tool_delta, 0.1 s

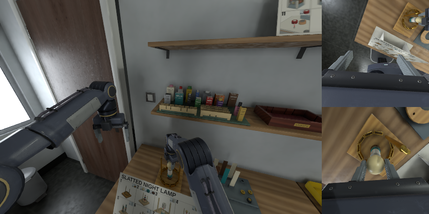R 67 671 512, 0 100 0, 44 0 -90, 44. L -210 331 381, 0 100 0, 100 0 5, 110. Base. Camera 1591, 0 41 91, 100 0 0

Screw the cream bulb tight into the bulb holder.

R498500501500500539515 L500500500500500500500 B500500500
